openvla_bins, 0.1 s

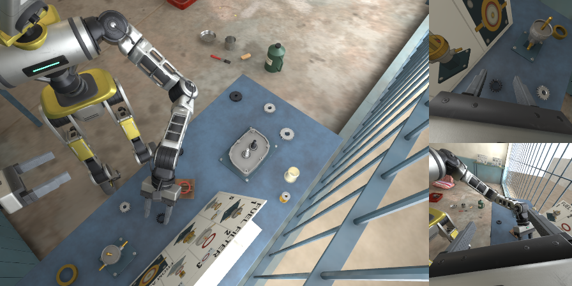R -384 56 632, 71 -47 52, 69 37 -62, 110. L -183 233 827, -21 91 36, -95 -28 14, 56. Base. Camera 905, 1 -46 -89

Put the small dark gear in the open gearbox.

128 128 128 128 128 128 255 129 130 135 128 128 127 130 128 128 128
